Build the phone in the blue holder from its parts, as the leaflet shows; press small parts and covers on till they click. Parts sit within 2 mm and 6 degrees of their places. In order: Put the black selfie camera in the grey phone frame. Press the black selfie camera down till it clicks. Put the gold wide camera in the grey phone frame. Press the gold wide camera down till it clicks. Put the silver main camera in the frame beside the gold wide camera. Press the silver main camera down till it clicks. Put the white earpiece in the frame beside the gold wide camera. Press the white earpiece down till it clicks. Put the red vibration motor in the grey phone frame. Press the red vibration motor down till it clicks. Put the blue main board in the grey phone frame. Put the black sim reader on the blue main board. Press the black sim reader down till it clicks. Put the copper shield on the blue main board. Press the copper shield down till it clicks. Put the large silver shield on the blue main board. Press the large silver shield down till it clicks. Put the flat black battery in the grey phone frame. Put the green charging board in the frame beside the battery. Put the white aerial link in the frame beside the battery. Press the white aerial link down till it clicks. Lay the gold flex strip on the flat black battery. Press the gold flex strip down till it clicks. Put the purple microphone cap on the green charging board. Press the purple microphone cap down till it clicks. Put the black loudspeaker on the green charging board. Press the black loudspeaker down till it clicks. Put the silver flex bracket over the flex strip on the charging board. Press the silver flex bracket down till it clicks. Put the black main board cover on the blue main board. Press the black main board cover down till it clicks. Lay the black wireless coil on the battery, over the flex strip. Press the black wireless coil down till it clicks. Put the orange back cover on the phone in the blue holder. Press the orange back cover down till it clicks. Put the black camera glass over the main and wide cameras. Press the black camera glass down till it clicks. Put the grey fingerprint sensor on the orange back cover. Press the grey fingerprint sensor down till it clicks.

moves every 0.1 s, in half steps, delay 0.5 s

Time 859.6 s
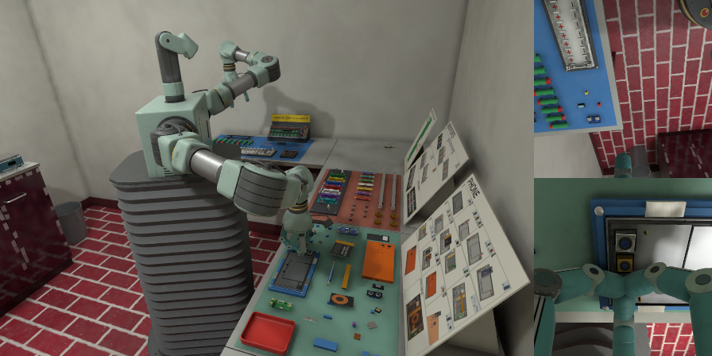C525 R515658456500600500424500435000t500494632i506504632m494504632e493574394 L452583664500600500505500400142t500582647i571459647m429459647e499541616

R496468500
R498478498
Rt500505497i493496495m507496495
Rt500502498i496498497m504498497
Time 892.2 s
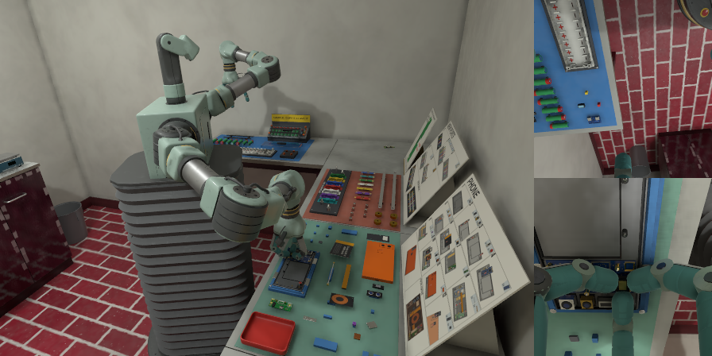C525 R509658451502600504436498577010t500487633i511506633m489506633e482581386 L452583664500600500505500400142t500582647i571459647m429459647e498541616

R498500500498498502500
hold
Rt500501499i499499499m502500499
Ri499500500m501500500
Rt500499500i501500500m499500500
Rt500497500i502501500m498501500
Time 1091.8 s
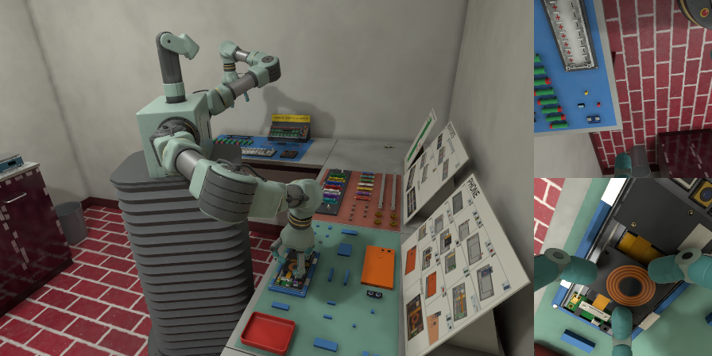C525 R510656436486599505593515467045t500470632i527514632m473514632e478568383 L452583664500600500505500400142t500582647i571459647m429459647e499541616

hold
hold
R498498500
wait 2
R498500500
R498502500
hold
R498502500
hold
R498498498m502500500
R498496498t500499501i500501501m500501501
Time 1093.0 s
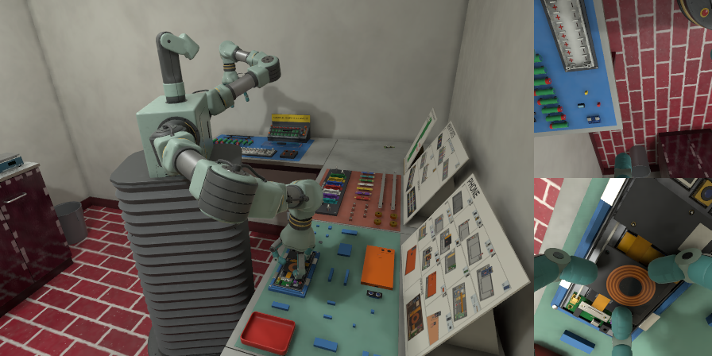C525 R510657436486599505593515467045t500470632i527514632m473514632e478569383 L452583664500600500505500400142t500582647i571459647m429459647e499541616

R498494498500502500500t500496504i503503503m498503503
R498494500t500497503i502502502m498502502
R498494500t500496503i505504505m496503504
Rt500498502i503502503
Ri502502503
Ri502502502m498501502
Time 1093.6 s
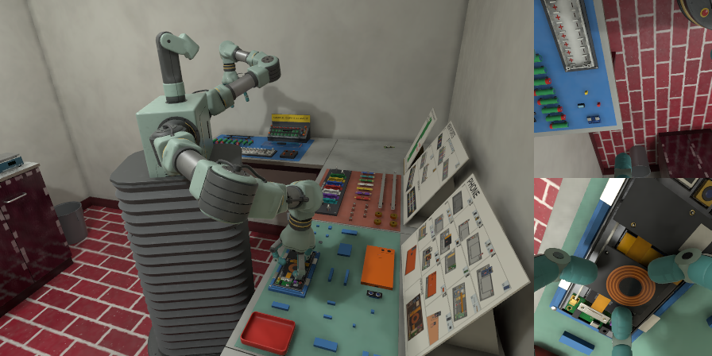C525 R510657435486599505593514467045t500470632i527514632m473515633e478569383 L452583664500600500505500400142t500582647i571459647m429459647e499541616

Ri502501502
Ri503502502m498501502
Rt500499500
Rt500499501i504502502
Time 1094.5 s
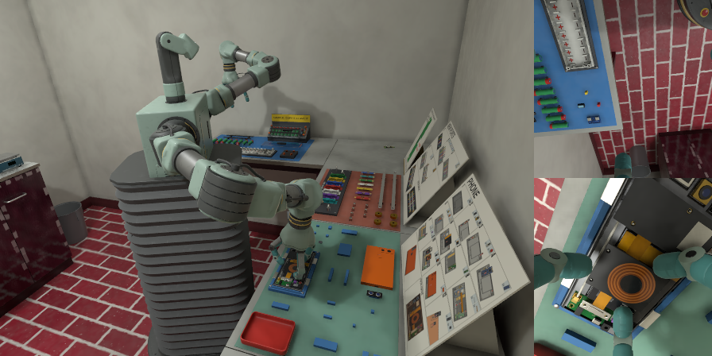C525 R510656436487599505593514466055t500464638i530518637m470517637e478568383 L452583664500600500505500400142t500582647i571459647m429459647e499541616

Rt500502498i498499496m503498496
R498492500500500498500t500512495i489494494m511493495
R498492500498500494500i489494494m511493495
R498494498497500492500t500508497i490494497m510495497
R498500500497500492500t500502499m506497499
R498506498497500492500i495497500m505497500
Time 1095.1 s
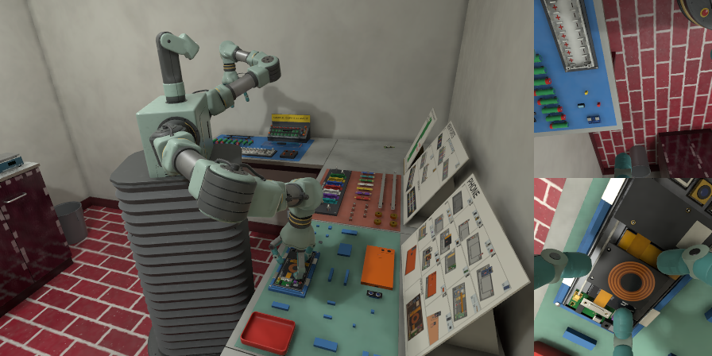C525 R510655436486599505593514466059t500464638i533519639m467519638e478568383 L452583664500600500505500400142t500582647i571459647m429459647e499541616

R498506500497498492500t500501500i496498500m504498500
R498504500497500492500t500503500
R498502500497500492500t500503499i499500499m501499499
R498502500497500492500t500505498i497498497m503498497
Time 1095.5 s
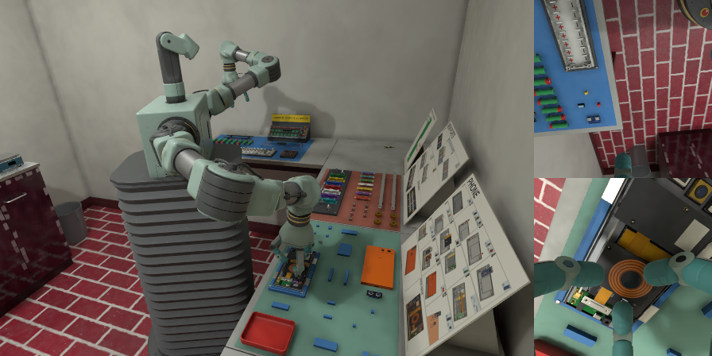C525 R510655435489599504593511466034t500476633i522513633m479512633e477568382 L452583664500600500505500400142t500582647i571459647m429459647e499541616

R498500498497500492500t500500499i499499500m501499500
R498500498497500492500t500501500i497498499m503498499
R500500498497500492500t500501501i501500501m499501501
Rt500502500i499499499m501499499
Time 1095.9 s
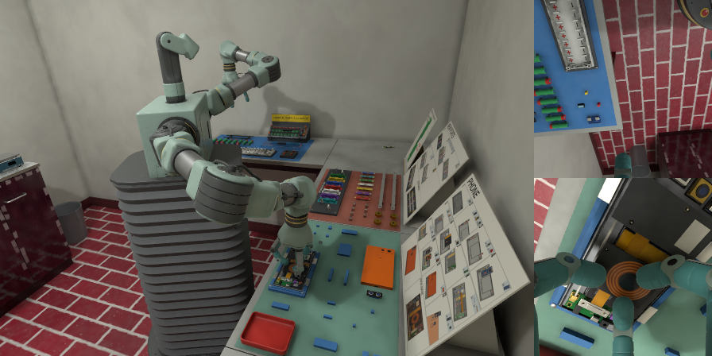C525 R510656435494600502594507466026t500477633i517510633m483510633e476568382 L452583664500600500505500400142t500582647i571459647m429459647e499541616

R500498500500500496500t500501501i501501501m498501501
R498502500m499501501
R498508500
R498512500
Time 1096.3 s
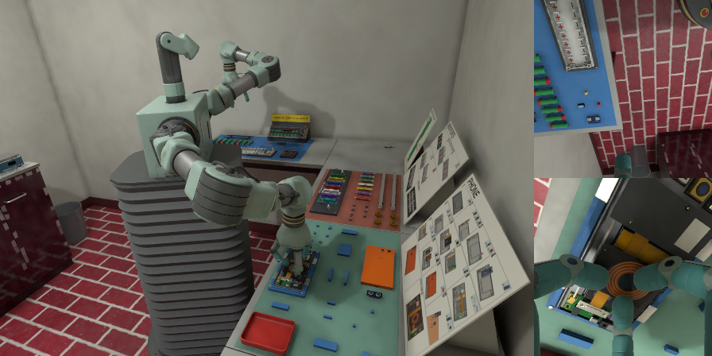C525 R510656435498600501594502466021t500479632i515509631m485508632e475569381 L452583664500600500505500400142t500582647i571459647m429459647e499541616

R498514500
R498516500
R498520500
R498520498t500500501i501500501
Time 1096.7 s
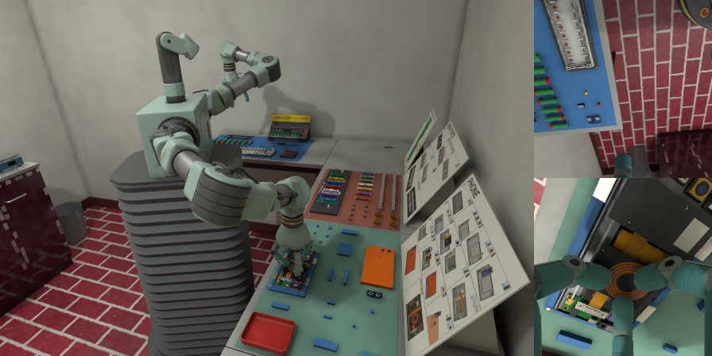C525 R510657435500600500594500466022t500481633i516509632m484509632e475569381 L452583664500600500505500400142t500582647i571459647m429459647e499541616

R498520498e512504505
Rt500501500i498498499m503498499
R498518498t500503499i495497498m505497498
R498510498t500504499i494496497m506496497
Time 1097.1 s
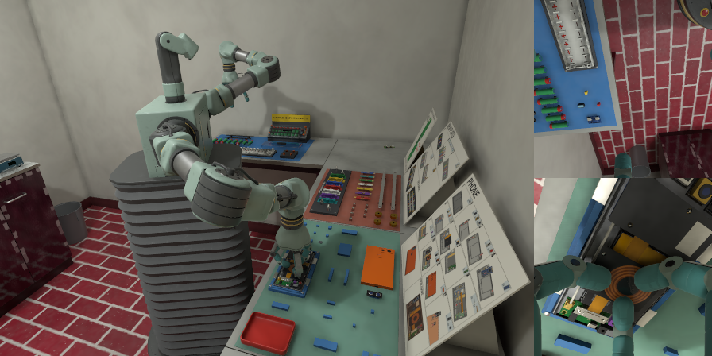C525 R510658435501600500594499466022t500481632i516510632m484510632e475570381 L451583664500600500505500400142t500582647i571459647m429459647e499541616

R496500496m505498499
R496490496i498498500
R498480496t500501502
R498472498t500496503i506504504m494503504
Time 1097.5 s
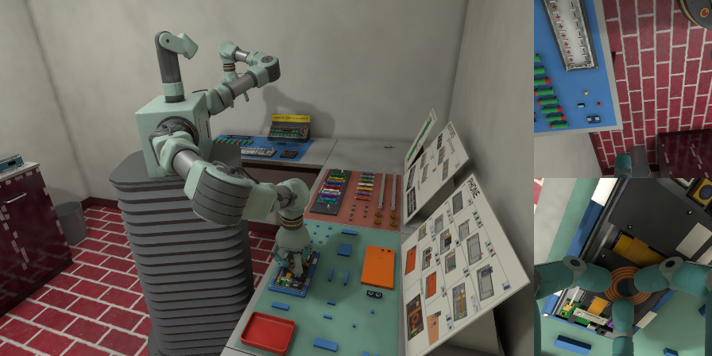C525 R510658436501600500594499466020t500482630i515509630m484509630e476569382 L452583664500600500505500400142t500582647i571459647m429459647e499541616

R498468500t500496503i506504504
R498468500
hold
R498488500
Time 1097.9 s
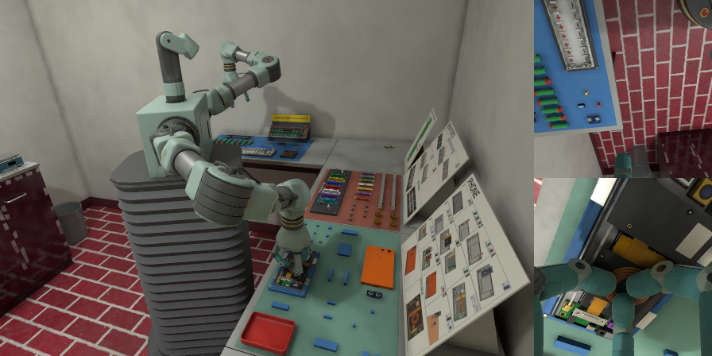C525 R510658435500600500594500466010t500485629i510506628m490506628e476569382 L452583664500600500505500400142t500582647i571459647m429459647e499541616

hold
hold
R498490500t500493500i507504500m494504500
R502480500500502500500t500486501i514508503m486508503
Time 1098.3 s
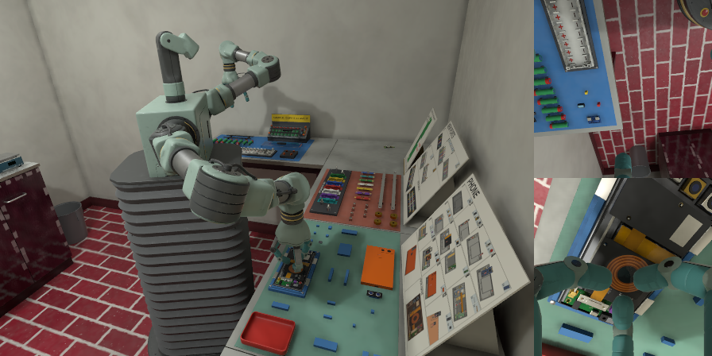C525 R510653435500600500594500466021t500481632i516509632m484509632e474567381 L452583664500600500505500400142t500582647i571459647m429459647e499541616

R516476501500518500500t500483507i520511513m480512513
R536478501500534500500t500475514i523513514m477513514
R558486502500554500500t500474512i524514510m476514510
R574492501500564500500t500471506i523513503m477513503
R586496502500574500500
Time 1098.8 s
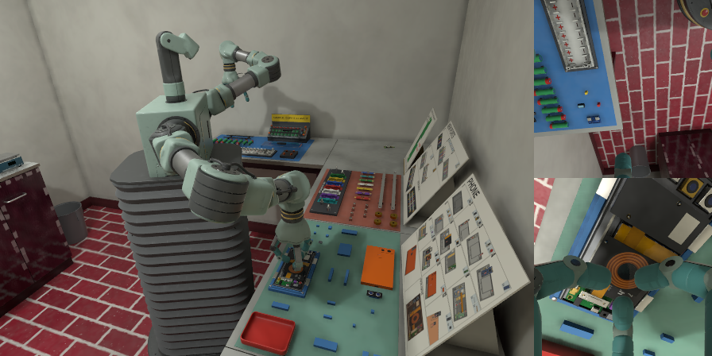C525 R510653435500600500594500466024t500480633i517510632m483510632e474567381 L452583664500600500505500400142t500582647i571459647m429459647e499541616

R590496502500582498500t500489499
R592496504500588498500
R592498504500592498500
R594498503500594500500
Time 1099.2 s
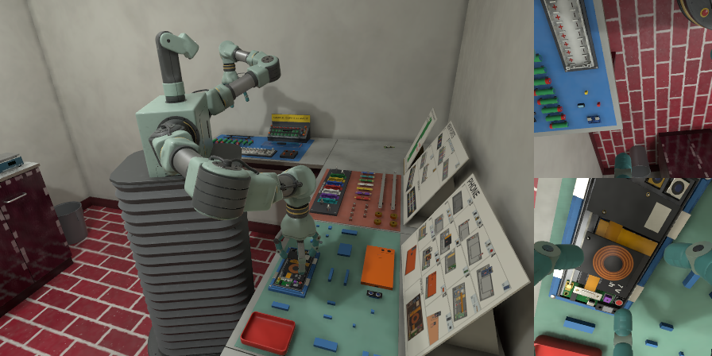C525 R515649435500600500587500451082t500452646i543525646m457525646e476566382 L452583664500600500505500400142t500582647i571459647m429459647e499541616

R594498501500596500500
R594498501500598500500
R594496501500596498500
R592498504500592498500
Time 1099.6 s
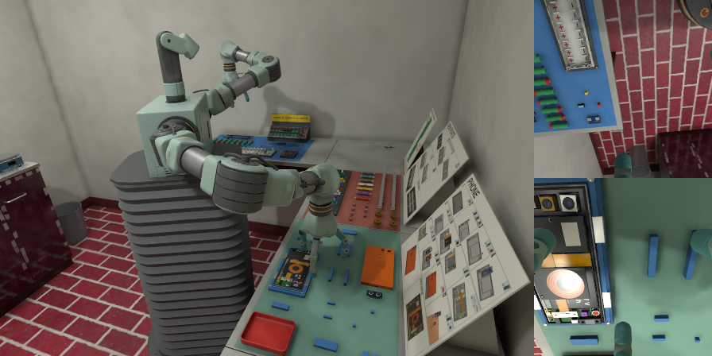C525 R531649436500600500556500417118t500433647i558533647m442534647e485567387 L452583664500600500505500400142t500582647i571459647m429459647e499541616

R592496504500588498500
R588500504500582498500
R584500502500576498500
R572504501500566498500
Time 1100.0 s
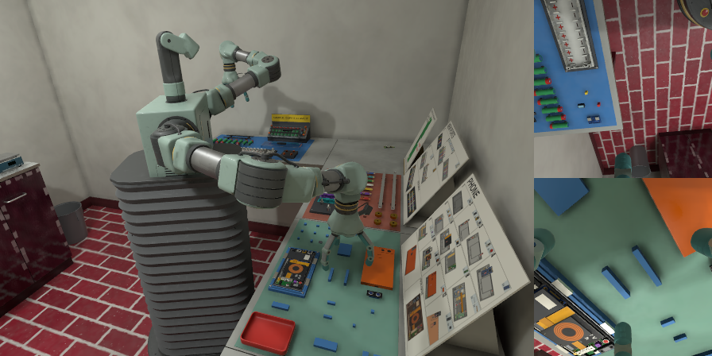C525 R547649436499600500502500400119t500433647i558534647m442534647e494569395 L452583664500600500505500400142t500582647i571459647m429459647e499541616

R558508502500556500500
R534514502500536500500
R516518501
R502514498498504498500
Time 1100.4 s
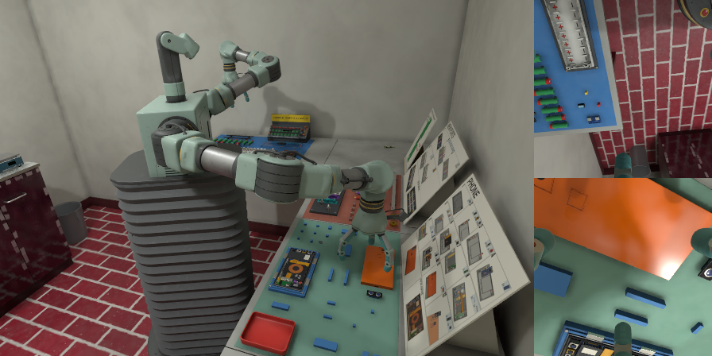C525 R564649436500600500451500413119t500433647i558534647m442534647e503572405 L452583664500600500505500400142t500582647i571459647m429459647e498541616

hold
hold
hold
hold
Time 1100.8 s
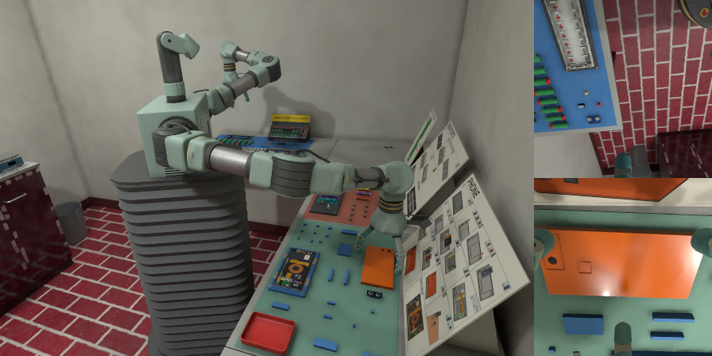C525 R575651437499600501424500435119t500433647i558534647m442534647e509575415 L452583664500600500505500400142t500582647i571459647m429459647e498541616

R496508500t500497500i502501500m498501500
R494518502i503502500m497502500
R494526502
R496526500t500499500
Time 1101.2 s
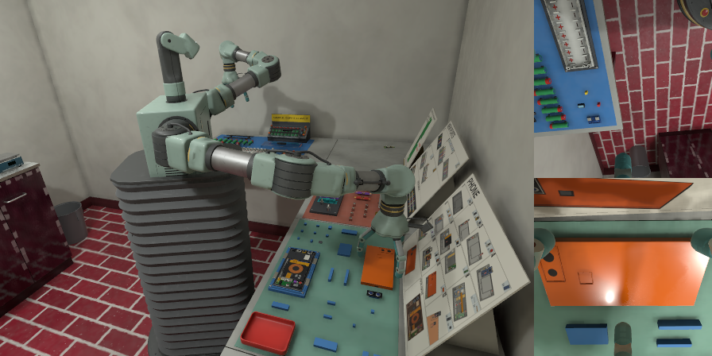C525 R575653437500600500423500437119t500433647i558534647m442534647e510576416 L452583664500600500505500400142t500582647i571459647m429459647e498541616

R498522498
R498518498
hold
hold
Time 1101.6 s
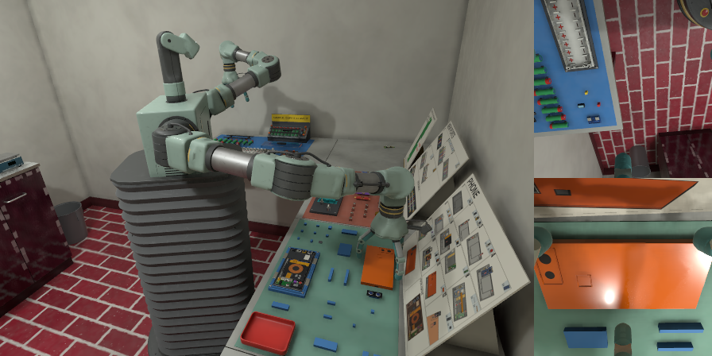C525 R575655437500600500423500437124t500430647i560535647m440535647e510577416 L452583664500600500505500400142t500582647i571459647m429459647e498541616

hold
hold
hold
Rt500506500i496498500m504498500
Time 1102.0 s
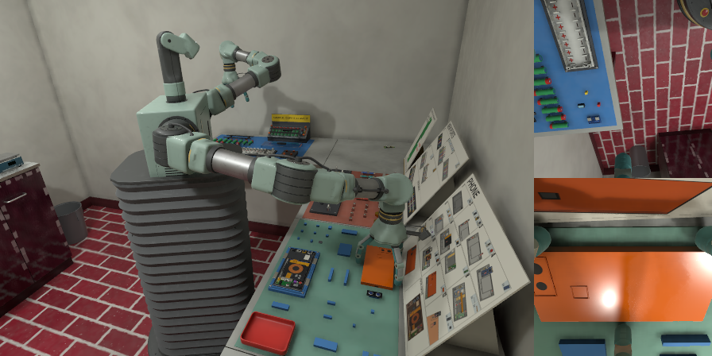C525 R575659437500600500423500437125t500429647i561535647m439535647e510580417 L452583664500600500505500400142t500582647i571459647m429459647e498541616

hold
Ri496498500m504498500
Rt500502500i496497500m504497500
Ri496497500m504497500
Rt500501500i496497500m504497500
Rt500502500i495498500m501500500
Rt500503500i499500500
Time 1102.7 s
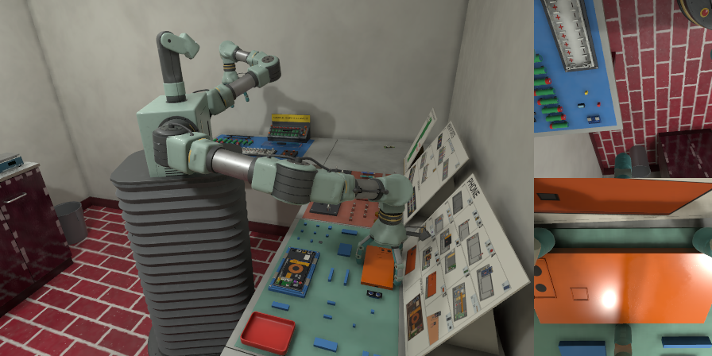C525 R575659437500600500423500436119t500434647i559534647m441534647e510580417 L452583664500600500505500400142t500582647i571459647m429459647e498541616

Rt500504500
Rt500504500
Rt500504500
Rt500501501i496498501m504497501
Rt500502501i492496501m508495501
hold
Rt500504500i494498500
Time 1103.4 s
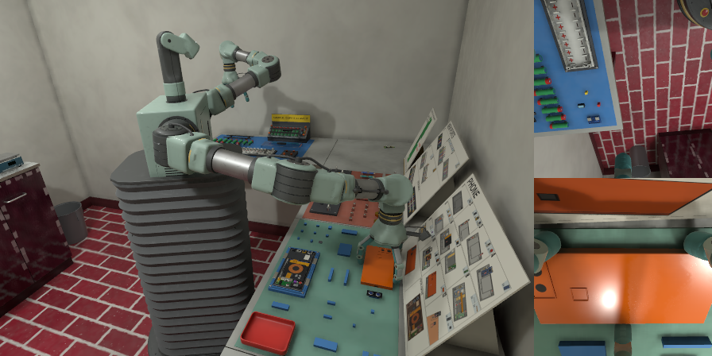C525 R575659437500600500423500436110t500438646i554531646m444532646e510580417 L452583664500600500505500400142t500582647i571459647m429459647e498541616

Ri495499500
R498494500
R496492500
R496490500
R496488498m507495501
R498490498i495500500
hold
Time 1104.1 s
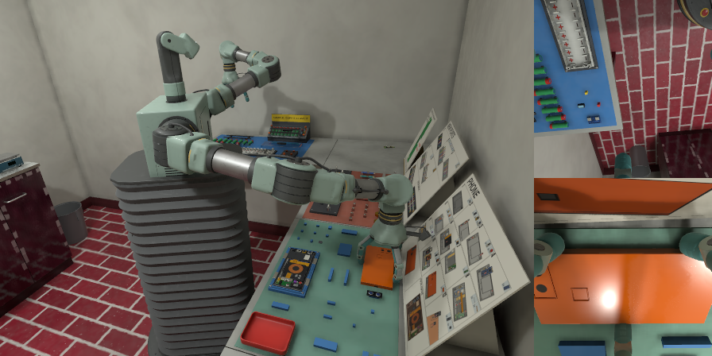C525 R575659437500600500423500436106t500440647i551529647m445532647e510580417 L452583664500600500505500400142t500582647i571459647m429459647e498541616

hold
Ri495498500m508496500
hold
R496496500
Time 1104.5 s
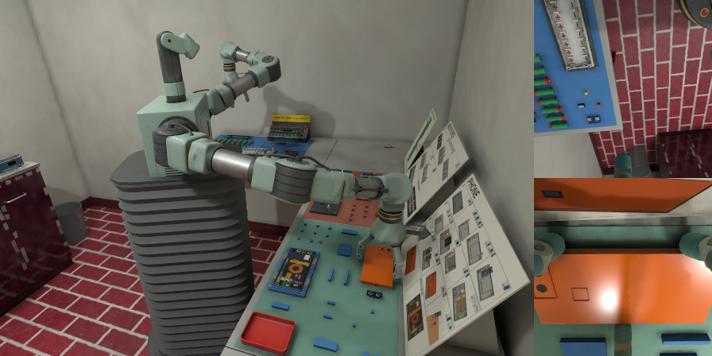C525 R575658437500600500423500436106t500440647i551529647m445532647e510580416 L452583664500600500505500400142t500582647i571459647m429459647e498541616

hold
hold
R498482498
R492468499
R472454498
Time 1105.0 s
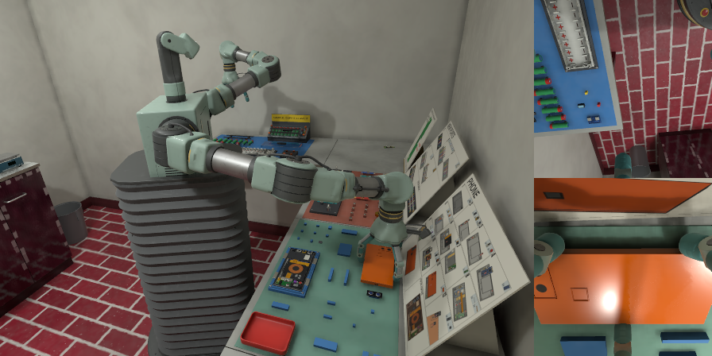C525 R575658437500600500423500436105t500440647i551528647m445532646e510579416 L452583664500600500505500400142t500582647i571459647m429459647e498541616

R446452498
R414460498
R390476498e444472422
R373490497
R369496497
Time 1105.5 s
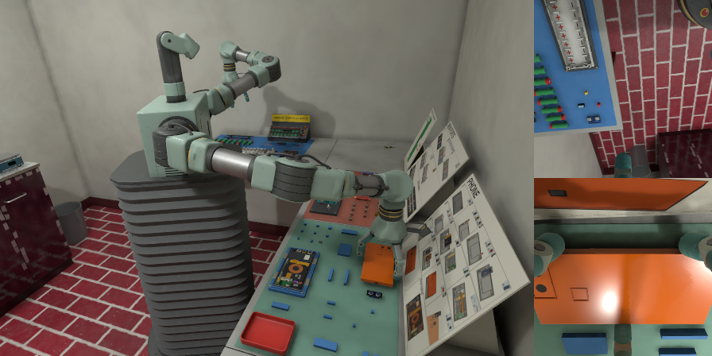C525 R575655437500600500423500436105t500440647i551528647m445532646e510578416 L452583664500600500505500400142t500582647i571459647m429459647e498541616

R369498497
R370498499
R369498497
R371498497
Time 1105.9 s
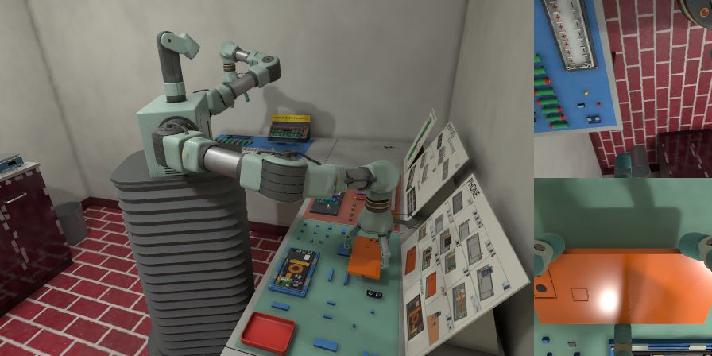C525 R563649437500600500423500436105t500440647i551528647m445532646e502573404 L452583664500600500505500400142t500582647i571459647m429459647e498541616

R382498498
R396502499
R428510499
R456518499
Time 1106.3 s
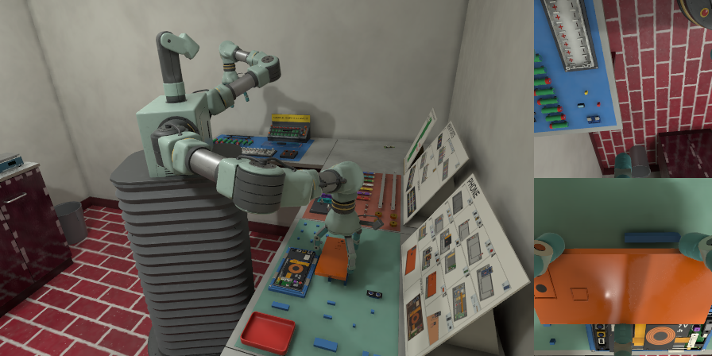C525 R541649437501600500423500436105t500440647i551528647m445532646e490571392 L452583664500600500505500400142t500582647i571459647m429459647e498541616

hold
R492508501
hold
hold
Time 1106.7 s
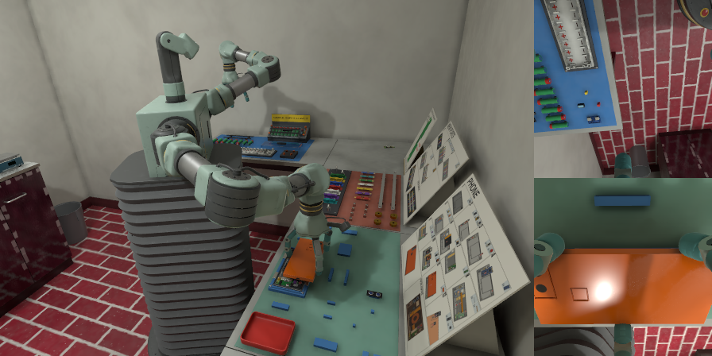C525 R521649437501600500423500436105t500440647i551528647m445532646e479572383 L452583664500600500505500400142t500582647i571459647m429459647e499541616

hold
R498506500500498500500
R500512498
R500516498
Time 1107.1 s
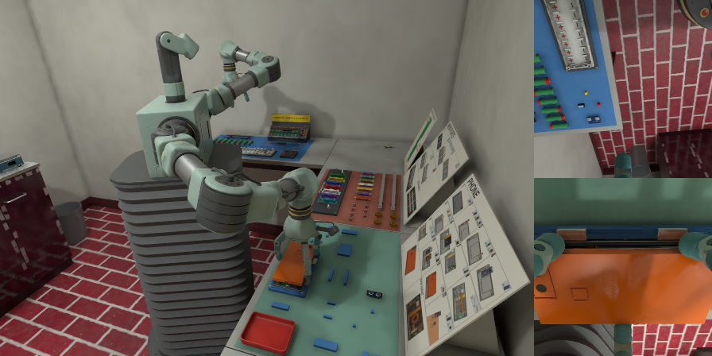C525 R515652436500600500423500436105t500440647i551528647m445532646e476573382 L452583664500600500505500400142t500582647i571459647m429459647e499541616

R500512498
R498506500
hold
hold
R498498500
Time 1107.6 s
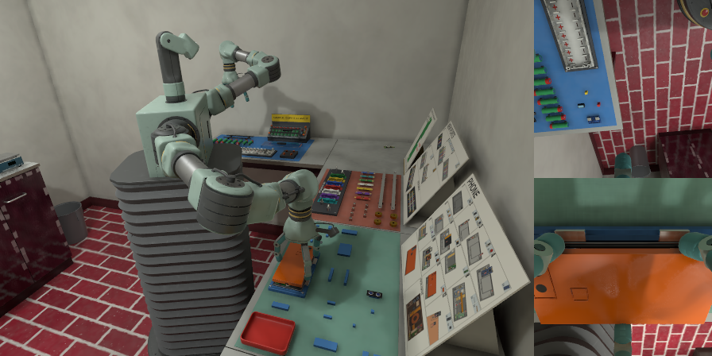C525 R515653436500600500423500436105t500440647i551528647m445532646e476573382 L452583664500600500505500400142t500582647i571459647m429459647e499541616

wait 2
R498500500
hold
R498502500
R498502500
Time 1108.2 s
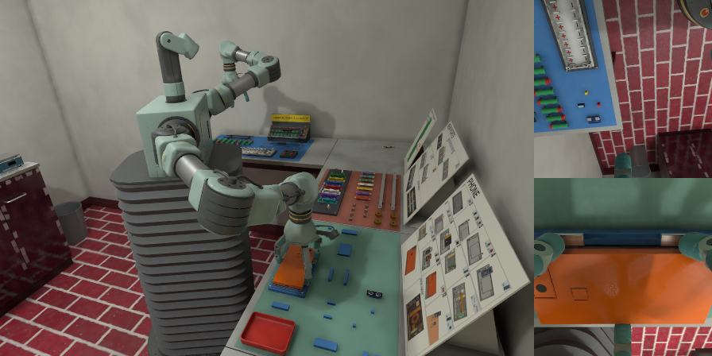C525 R515655436500600500423500436105t500440647i551528647m445532646e476574382 L452583664500600500505500400142t500582647i571459647m429459647e499541616

hold
Rt500502500i496500500m505496501
Rt500501500i499500500m502499500
Rt500499500i501500500m499500500
Rt500498500i502501500m498501500
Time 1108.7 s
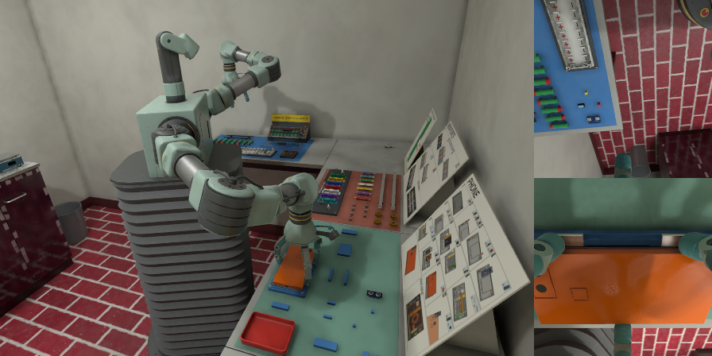C525 R515655437500600500423500436105t500440647i551528647m445532646e477574382 L452583664500600500505500400142t500582647i571459647m429459647e499541616

Rt500496500i503502500m497502500
Rt500495500i504503500m497502500
Rt500495500i506504500
Rm500501500
Ri503503500
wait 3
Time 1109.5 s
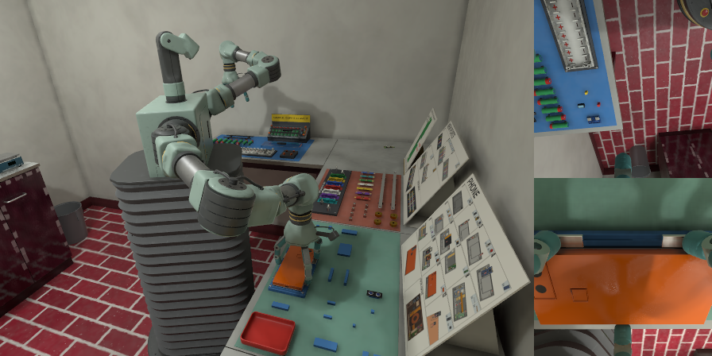C525 R515656437500600500423500436113t500436647i554530647m442533646e477575382 L452583664500600500505500400142t500582647i571459647m429459647e499541616

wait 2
R498484498
R498470498t500505500i497498500m504497501
R496470500t500513500i490495500m511493501
Ri490495500
R494494502i490495500m510494500
Ri490494500m509495500
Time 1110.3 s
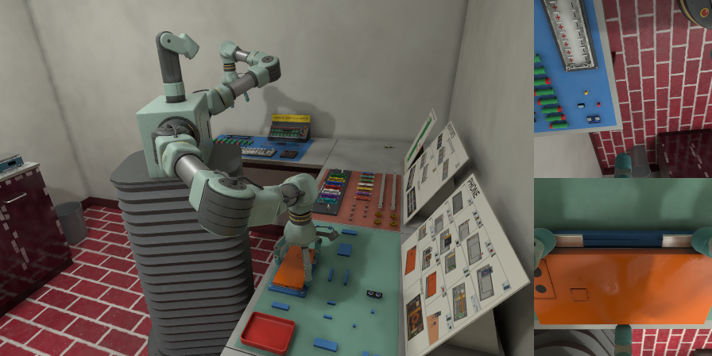C525 R515656437500600500423500436119t500433647i559534647m441534646e477575382 L452583664500600500505500400142t500582647i571459647m429459647e499541616

R496498500t500502500i490494500m509495500
R494498500t500505500i490494498m510494497
Rt500507499i490494492m510494492
R494498500t500508500i490494489m510494489
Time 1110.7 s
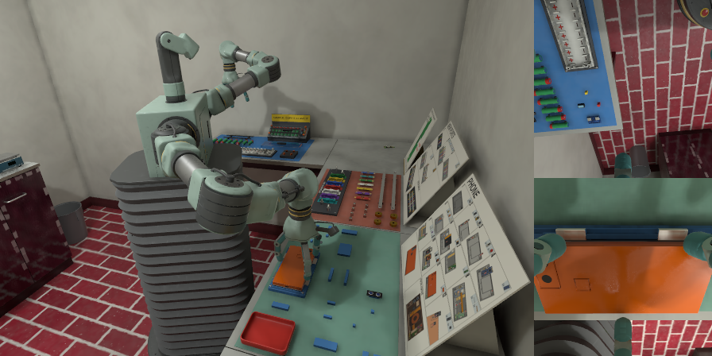C525 R515652437500600500423500436100t500443647i551530647m450529647e476573382 L452583664500600500505500400142t500582647i571459647m429459647e499541616

R494498500t500512494i490494489m510494489
Rt500512491i496498494m504498494
R494496500t500511488i497498496m503498496
Rt500509494i499499499m501500499
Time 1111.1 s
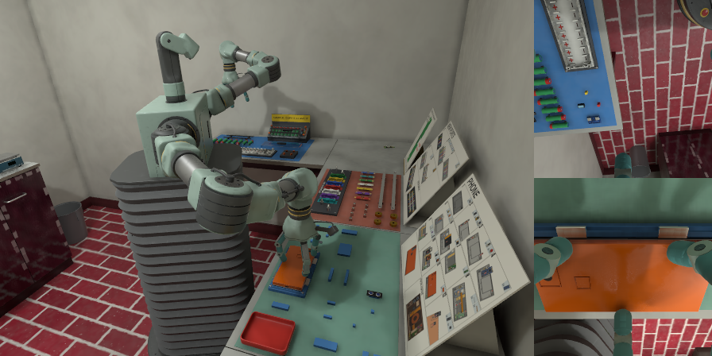C525 R515652437500600500423500436081t500447647i540523647m460523647e476573382 L452583664500600500505500400142t500582647i571459647m429459647e499541616

R496496502t500504501i496497497m504498497
R496498502t500498501i499499499m501499499
R494498502t500500497
Rt500502495m499500501
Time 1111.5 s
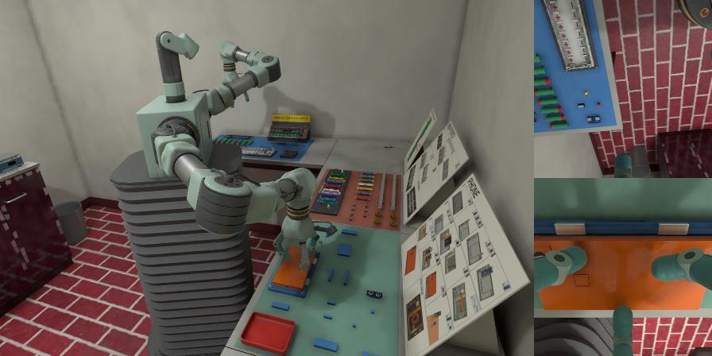C525 R514652437500600500423500436053t500461642i528516634m472516634e475573381 L452583664500600500505500400142t500582647i571459647m429459647e499541616

R494498500t500501499i498499500m502499500
Rt500502500i495497498m505497498
R494498500t500499500i499500500m501500500
Rt500501498i502501501m498501501
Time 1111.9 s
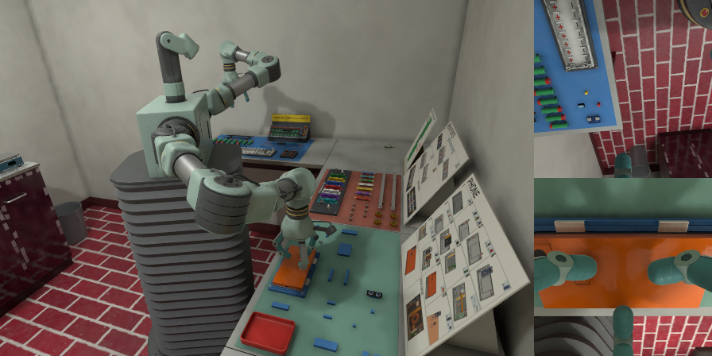C525 R514652437500600500423500436045t500468637i526515632m474515632e475573381 L452583664500600500505500400142t500582647i571459647m429459647e499541616

R494500502
R494502502
R494506502m499501500
R496506500
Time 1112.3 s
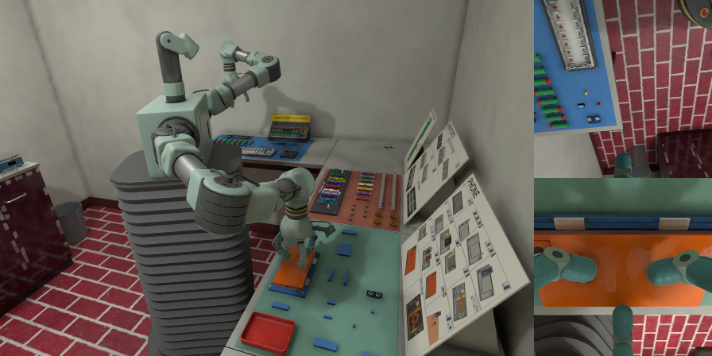C525 R513652437500600500423500436042t500469634i524514632m476514632e475573381 L452583664500600500505500400142t500582647i571459647m429459647e499541616

hold
hold
R498500500
hold
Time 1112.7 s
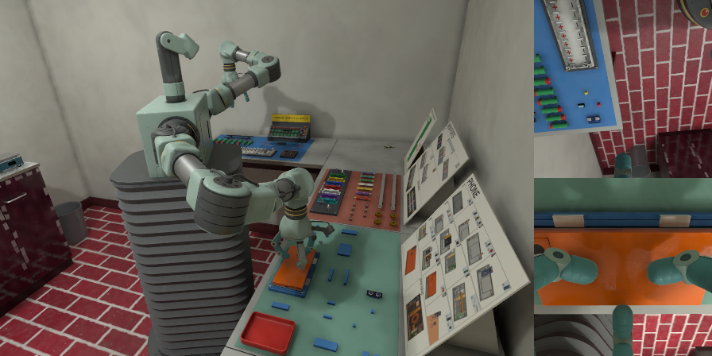C525 R512652438500600500423500436044t500470632i526515633m474514633e475573381 L452583664500600500505500400142t500582647i571459647m429459647e499541616

hold
R496500500
R496504500
R494508500
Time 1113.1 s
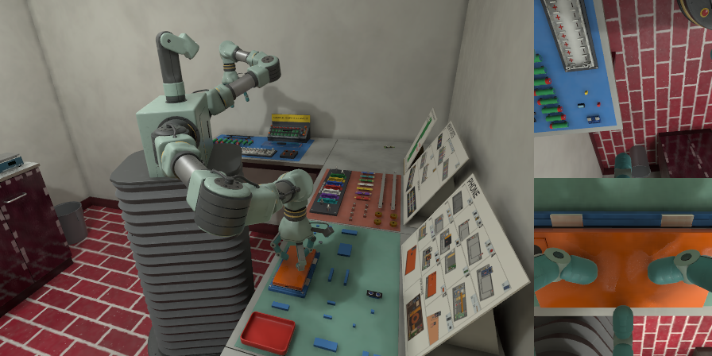C525 R512653438500600500423500436044t500470632i526515633m474515633e475574381 L452583664500600500505500400142t500582647i571459647m429459647e499541616

R496508500
R496508500
R498506500
R498508500
R498510500
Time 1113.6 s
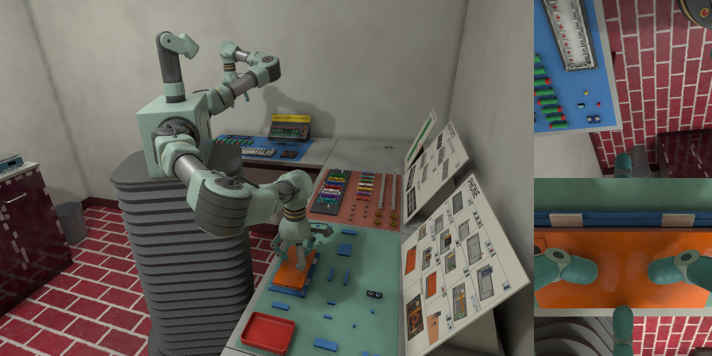C525 R512654438500600500423500436044t500470632i526515633m474515633e475574381 L452583664500600500505500400142t500582647i571459647m429459647e499541616

R498512500
R498514498
R498514498t500499501i499500500m501500500
R498518498t500501500i496498499m504498499
